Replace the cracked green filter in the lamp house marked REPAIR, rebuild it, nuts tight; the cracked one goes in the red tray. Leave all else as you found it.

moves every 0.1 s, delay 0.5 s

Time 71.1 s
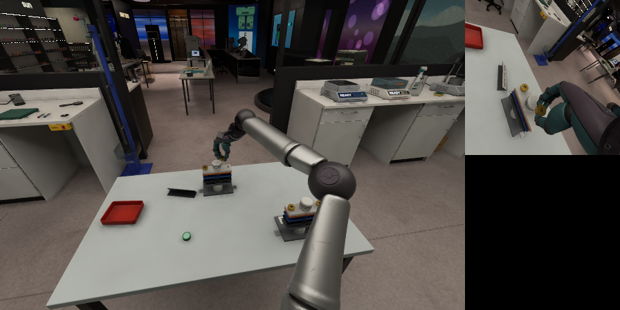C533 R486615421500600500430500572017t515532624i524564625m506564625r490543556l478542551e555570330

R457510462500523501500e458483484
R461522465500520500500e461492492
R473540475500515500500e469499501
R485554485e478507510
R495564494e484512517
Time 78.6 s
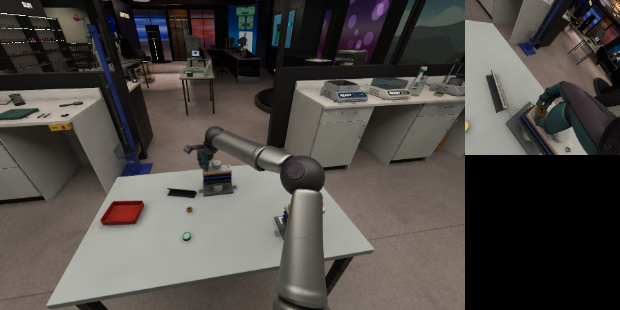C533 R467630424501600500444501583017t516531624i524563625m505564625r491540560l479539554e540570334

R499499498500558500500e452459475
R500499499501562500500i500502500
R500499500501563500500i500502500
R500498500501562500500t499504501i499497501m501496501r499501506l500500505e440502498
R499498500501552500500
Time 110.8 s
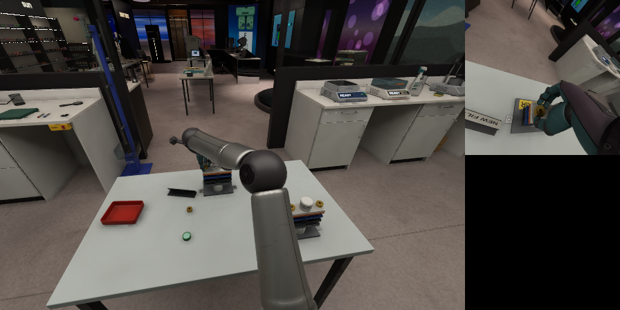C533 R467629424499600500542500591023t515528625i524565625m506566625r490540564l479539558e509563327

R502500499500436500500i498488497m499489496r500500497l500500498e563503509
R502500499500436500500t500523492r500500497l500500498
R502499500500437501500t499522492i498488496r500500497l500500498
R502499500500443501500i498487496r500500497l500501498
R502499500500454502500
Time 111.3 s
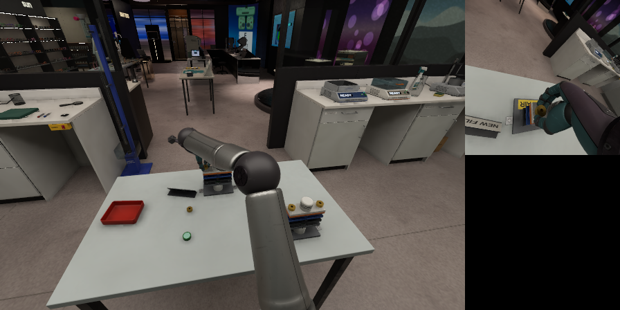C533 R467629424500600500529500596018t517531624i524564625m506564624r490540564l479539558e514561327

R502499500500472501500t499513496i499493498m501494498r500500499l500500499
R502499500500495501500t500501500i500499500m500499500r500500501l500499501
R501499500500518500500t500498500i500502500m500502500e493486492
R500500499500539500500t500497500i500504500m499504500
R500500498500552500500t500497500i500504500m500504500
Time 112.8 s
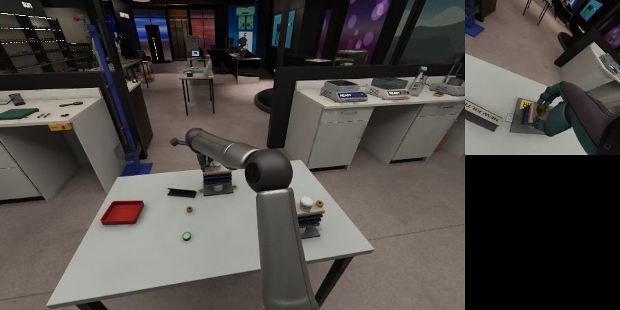C533 R467629424499600499534501594024t515527624i524567625m506567625r491540564l479539558e511562327

R503500498500438500500t501521492i499491497m500491496r500500497l501500497
R503500499500436500500t500522492i498490497m500490496r500500497l501501498e564509512
R502499499500436501500l501501498
R503499500500438501500t499521492i498489497m500489496r500500497l500500498
R503498501500447501500l500500498
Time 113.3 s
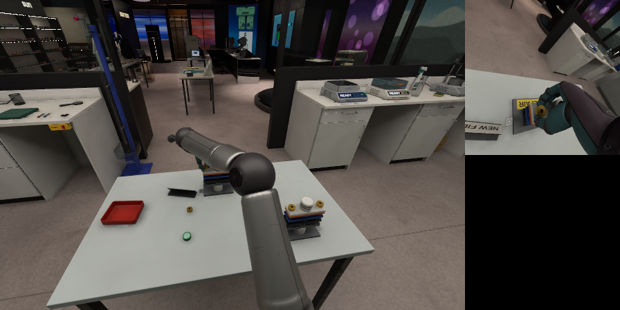C533 R467629424500600500530500595018t516531624i524563625m506564624r490540564l479539558e516561326

R503499501501459502500t499518494i499491498m500491497
R502499500501481501500t500508498i499496499m500496499r500501500l500501500
R502499500500504501500t500499500i500501500m499501500r500500502l500500501
R501499499500528500500t500498500i499503500m500503500e486477486
R500500499500545500500t500497500i500504500m500504500r500500501
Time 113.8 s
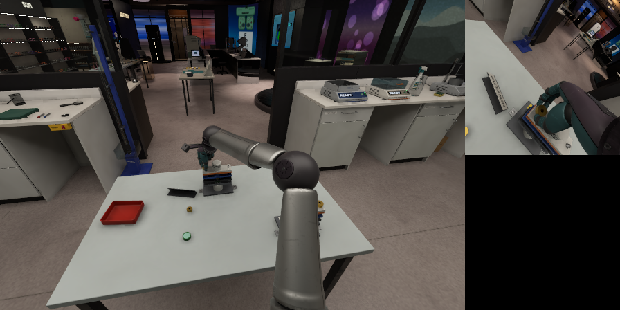C533 R467629424501600499442501582017t517532624i524563625m506565624r491540560l479540554e539569334

R499500498500556500500
R499498499501561501500m499500500
R500497500501564500500t499498500m500499500r500500501l501500501e436484483
R500497500501566500500t499497500m500499500r500500502l500500502
R499497500501560500500t498504500i500495500m501497501r499500505l500499505
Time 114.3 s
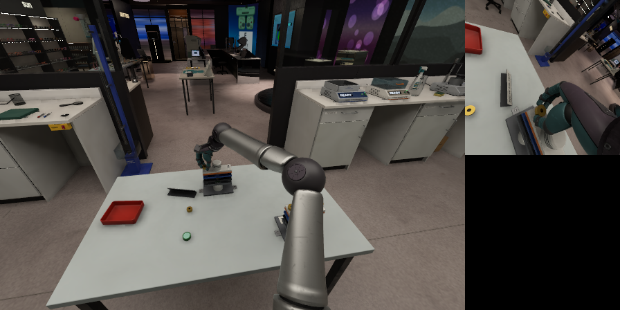C533 R467629424501600500438501578022t517529624i524566625m506567624r491540561l479540554e538567333

R499498499501549499500t499504500m500497501
R499499498501527499500m500496500
R500499498500503499500t500502500i499499500m500499500
R502500499500477500500t501511497i499495498m500496498r500500499l500500499e522491497
R503500499499456500500t502519494i498491497m500491496r500500497l501500497
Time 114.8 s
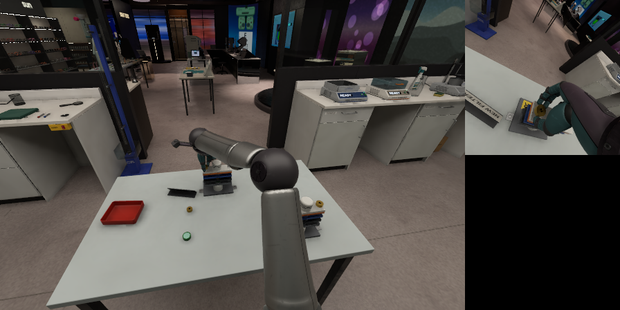C533 R467629424500600499524501597027t516526624i524568625m506568625r491540562l479540556e513561327

R502500498500442500500t502524491i498488496m499489495
R502499498500436500500r500500497
R502499499500436500500i498487496m500489496r500500497l501501497e565514517
R502499500500437501500
R503499500500441501500t500522492r500500497
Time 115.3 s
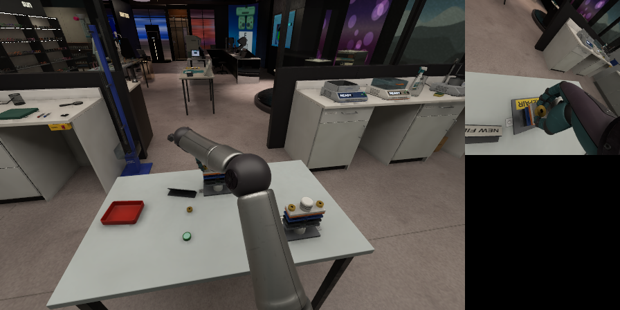C533 R467629424500600500539500592019t515530624i524564625m506565625r490540565l478539559e513561326

R502499500500451502500r500501497l500500498
R502499500500464502500
R502499500500479501500t500522492i498488496r500501497l500500498
hold
Rt500520493m499490497r500501498l500501498
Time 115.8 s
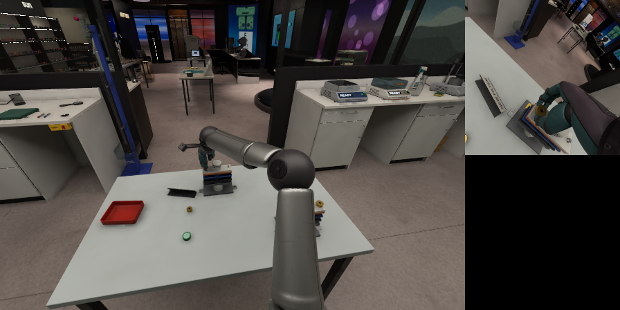C533 R467629424502600499459501591017t516532624i524563625m506564625r490540561l479540555e533564330

Ri498489496
Rt500519493m499491496r500502499l500501499
R501499500500503500500t500513496i499493498m500494497r500501500
R501499499500512500500t500503499i500498499m500499499r500499500
R501499499500524500500t500499500i500502500m501502500l500499501
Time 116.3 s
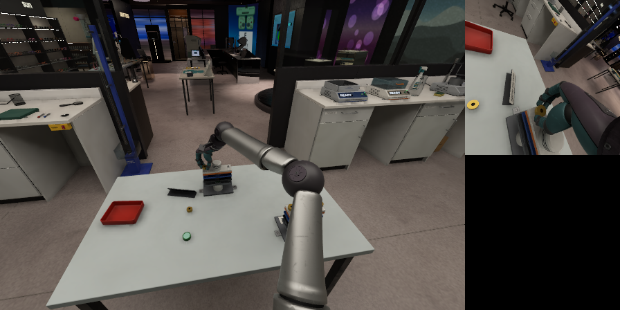C533 R467629424500600500420500560017t516531624i524563625m507564625r490541557l479540552e543576338

R501500499500539500500t500497500i500504500m500504500e478466478
R500500498500551500500t500496500i500504500m500504500
R499499498501558500500
R499498499501562500500t500497500r500500501e439476478
R499497500501564500500i499501500r500500504l501499504
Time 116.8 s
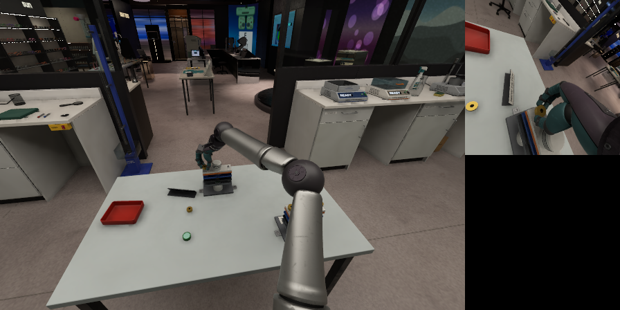C533 R467629424501600500428501569020t515530624i525564625m506565625r490541556l478541551e541572336

R500497500501565500500t500504500i499496500m500496500r500499510l501499508
R499497499501556499500t500504500
R499498498501542499500m500496500
R500499498501517499500t500499500i500501500m500501500
R501500499500493499500t501508498i500497499m500497499r500501499l500500499
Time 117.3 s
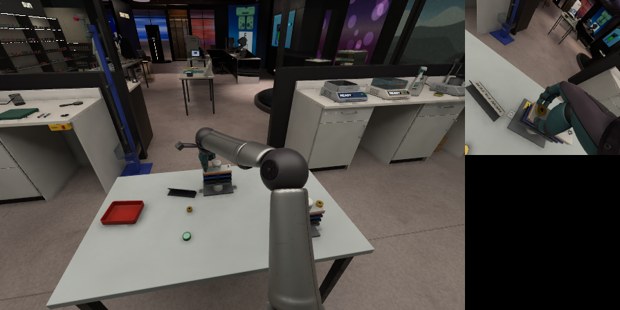C533 R467629424500600499493501600028t515526624i525568625m506569625r490541557l478540552e526560327

R502500499500468500500t502517495i499493498m500492497r500500497l500500497e531487496
R502500499499449500500t503524492i498488497m500488496l501500497
R502500498500439500500t502523492r500500497
R502500499500435500500t500523492r500500497l501501498
R502500499500436500500i499489496l500500498e564521521
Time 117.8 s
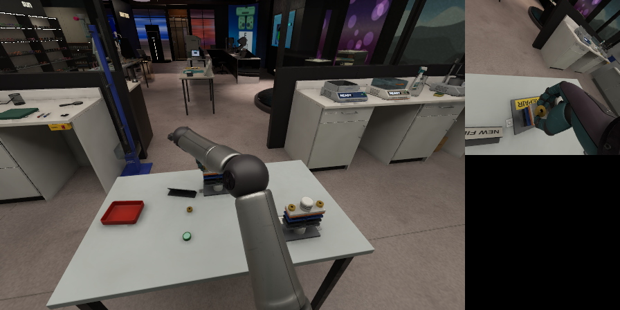C533 R467629424500600500552500585023t515528624i524566625m506566625r490540566l479539560e506564327

R502500500500437501500i499488496r500500497l500500498
R502499500500445501500t499521492r500500497l500500498
R502499500500456502500i498489497
R502499500500476502500t499510497i499495499m500495498r500500499
R501499499500499501500t501500500i499500500m500501500r500500502l500500501
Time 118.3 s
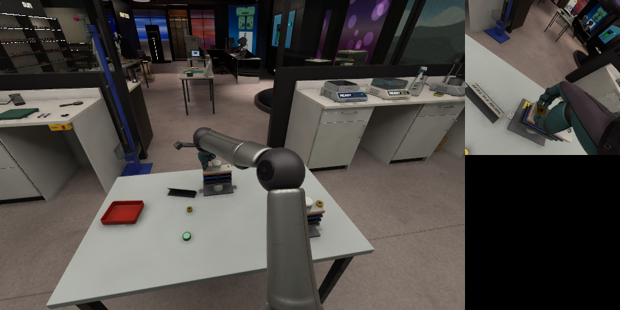C533 R467629424501600499470501595017t517532624i523564625m506564625r491540562l479540555e529561328

R500499499500523500500t500498500i500502500m500503500r500500502
R499500498500543500500t500496500i500504500m500504500e471464476
R499500498500555500500
R499499498501561500500
R500497499501563500500t500498500m500501500r500500502l500500502e437482481
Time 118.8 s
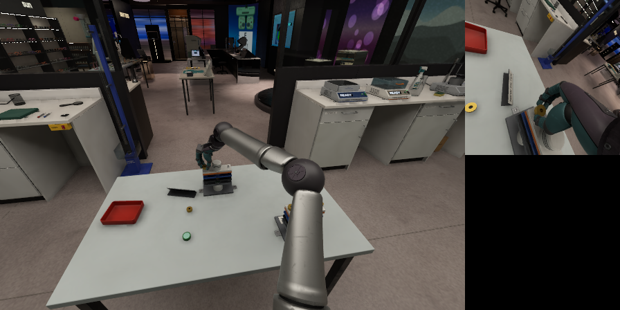C533 R467628424500600500425500566019t517531624i524565625m506564625r491540559l479540554e542573336

R500497500502565500500t499498500l500499502
R500497500502562500500t498503500i499495500m500496500r499501505l500499505
R499498500501551499500
R499498499501532499500
R500499498500507499500t500500501i500499500m500500501
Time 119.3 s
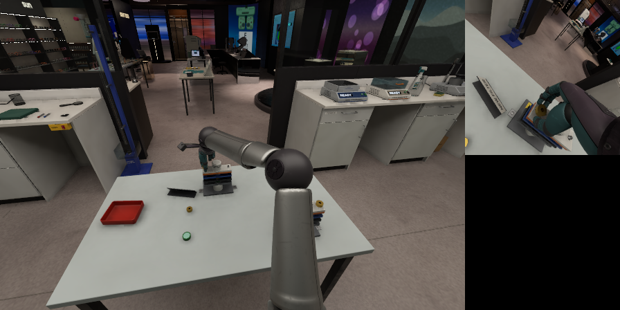C533 R467629424500600499491501600027t517527624i524568625m506568625r491540561l479540555e523560326

R502499498500483499500t501509498i500495499m500496499r500500498l501501498
R502499498499459500500t502519494i499491497m500491496r500500497e538484496
R502500499499444500500t502523492i498488496m499488495l501500497
R502500499500437500500i498488496r500500497l501500497
R502500499500436500500t501522492i498486496m499488496r500500497e565511515
